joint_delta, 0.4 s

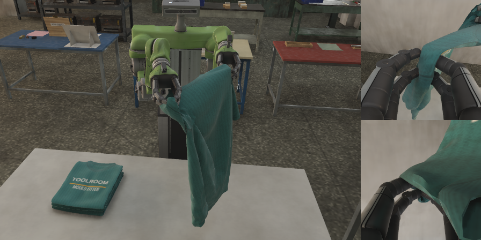R joints -14 61 46 40 149 97 62, 790 -27 729, 89 19 -41, -20 98 0, 0, tips 18 0 146, 18 9 148, -18 6 146, -18 -5 146. L joints -3 12 91 82 115 149 -151, 525 199 726, 95 2 -32, 3 -100 0, 0, tips 18 7 148, 18 -7 148, -18 -6 148, -18 5 147. Torso joints 807. Base. Camera 1604 6 1160, -86 0 -51, 0 100 1

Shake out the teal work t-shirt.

R500496497505497503495500t500533474i500450457m500454460r500545461 L493547432548428573437500t500462472i500551456m500549456r500453459 B500500500
